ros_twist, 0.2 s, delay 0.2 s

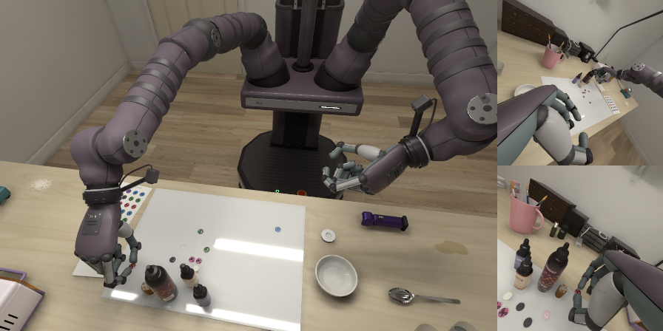R 874 -303 810, 14 14 -98, 99 8 15, 0, tips 17 30 122, 17 54 122, 7 35 76, -9 33 66, -22 33 60. L 629 60 917, -40 -83 -38, -91 32 27, 10, tips 15 -23 121, 16 -61 123, 7 -35 80, -9 -32 70, -22 -32 62. Camera 1041 -12 1338, -66 -15 -73, -18 98 -4

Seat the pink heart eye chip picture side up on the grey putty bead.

right_twist: {linear: {x: 0.002, y: 0.000, z: 0.000}, angular: {x: 0.00, y: 0.00, z: 0.00}}
right_gripper: {position: 0.000}
right_thumb: {thumb_x: 0.000, thumb_y: 0.000, thumb_z: 0.000}
right_index: {index_x: 0.000, index_y: 0.000, index_z: 0.000}
right_middle: {middle_x: 0.000, middle_y: 0.000, middle_z: 0.000}
right_ring: {ring_x: 0.000, ring_y: 0.000, ring_z: 0.000}
right_little: {little_x: 0.000, little_y: 0.000, little_z: 0.000}
left_twist: {linear: {x: -0.001, y: 0.002, z: 0.000}, angular: {x: 0.00, y: 0.00, z: 0.00}}
left_gripper: {position: 0.011}
left_thumb: {thumb_x: 0.000, thumb_y: 0.000, thumb_z: 0.000}
left_index: {index_x: 0.000, index_y: 0.000, index_z: 0.000}
left_middle: {middle_x: 0.000, middle_y: 0.000, middle_z: 0.000}
left_ring: {ring_x: 0.000, ring_y: 0.000, ring_z: 0.000}
left_little: {little_x: 0.000, little_y: 0.000, little_z: 0.000}
